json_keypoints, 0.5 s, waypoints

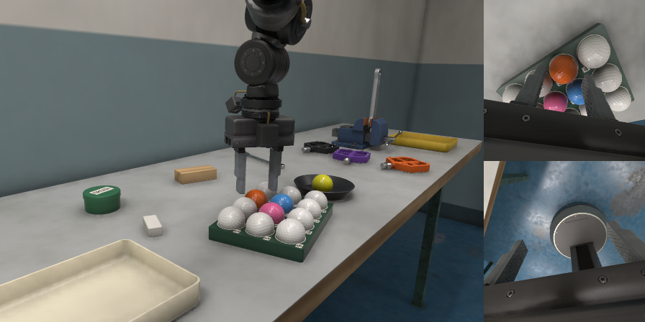R 456 39 229, 0 0 -100, 0 -100 0, 110. L 609 423 57, 0 0 -100, 25 -97 0, 50. Camera -5 511 258, 96 -9 -25, -9 -100 3
{"right": {"points": [456.0, 38.7, 348.9, 455.9, 103.5, 228.8, 455.9, -26.4, 228.9]}, "left": {"points": [608.4, 422.6, 177.3, 617.2, 389.1, 57.2, 599.9, 457.0, 57.4]}}

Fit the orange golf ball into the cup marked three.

{"right": {"points": [455.6, 38.4, 349.1, 455.5, 103.4, 229.1, 455.5, -26.6, 229.1]}, "left": {"points": [570.7, 411.5, 250.8, 584.8, 357.6, 130.7, 557.0, 465.9, 130.9]}}
